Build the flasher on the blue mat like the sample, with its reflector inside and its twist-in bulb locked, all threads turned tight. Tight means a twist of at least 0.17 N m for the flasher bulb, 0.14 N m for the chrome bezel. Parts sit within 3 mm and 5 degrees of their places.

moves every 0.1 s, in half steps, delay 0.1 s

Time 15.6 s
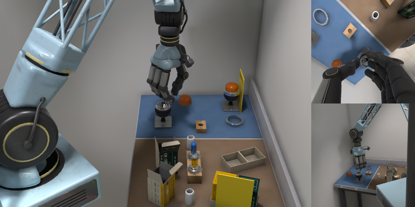C531 R508668554500600500420500440020t500480675i530516677m500523678r470516677e489520472

R481514507
R492510503
hold
hold
hold
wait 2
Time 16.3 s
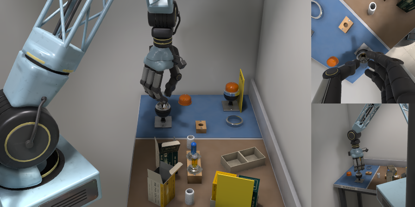C531 R504670555500600500420500440020t500480675i530516677m500523678r470516677e488520474

hold
R500508500
R500516500
R500522500
R500520500
R500518500
R500514500
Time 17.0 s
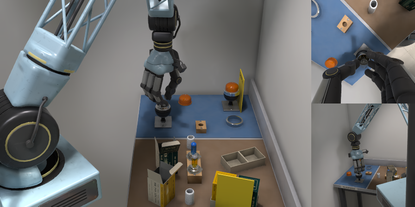C531 R505674555500600500420500440020t500480675i530516677m500523678r470516677e489522476

R500510500t500504499m500491497
hold
hold
hold
Rt500503499m500496499
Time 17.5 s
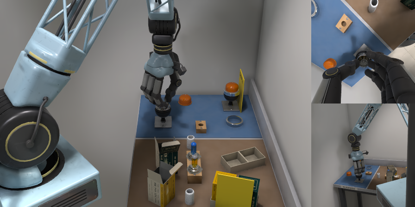C531 R505676555500600500420500440020t500479676i530516677m500522678r470516677e490523477

Rt500501500m500500501
Rt500499500i500501500m500501500r500501500
Rm500501500
Rt500499500i500502500m500502500r500502500
Rt500499499i500502500m500502500r500502500
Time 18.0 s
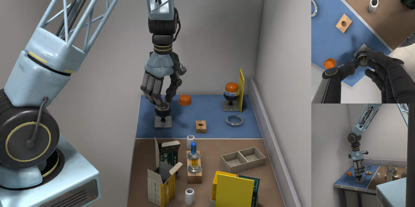C531 R505676555500600500420500440022t500477676i530517677m500523678r470517677e490523477

Rt500497499i500503500m500504500r500503500
hold
Rm500504501
Rt500499501i500503501m500501501r500503501
R498494499t500502501i500499501m500497500r500499501
R498488499t500503501i500498501m500495500r500498501
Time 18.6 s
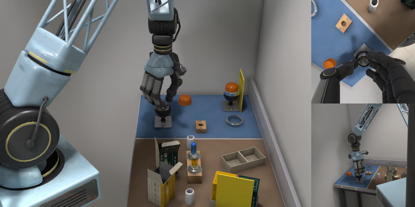C531 R505676555500600500420500440029t500475675i530521677m500527678r470521677e490523477

R498484499t500505500i500496501m500494500r500496501
R501486498t500505500i500496500m500495500r500496500
R501490498t500505500i500495500m500495500r500495500
R501494498t500505500i500495500m500495500r500495500
Rt500505500i500495500m500495500r500495500
